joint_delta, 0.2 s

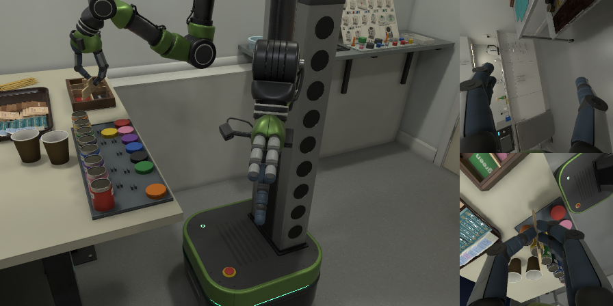R joints -8 3 124 -20 -95 -152, 481 -196 901, -6 4 -100, -88 46 7, 0, tips 0 -7 144, 12 7 146, -12 7 146. L joints 58 -9 134 0 -102 0, 323 599 952, 48 75 -46, -25 -38 -89, 126, tips 0 75 145, 12 -74 147, -12 -74 147. Torso joints 588. Base. Camera 573 1020 1306, -36 -79 -50, -91 41 3

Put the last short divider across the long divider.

R547508498468461546500t500529481i500475485m500475485 B500500500
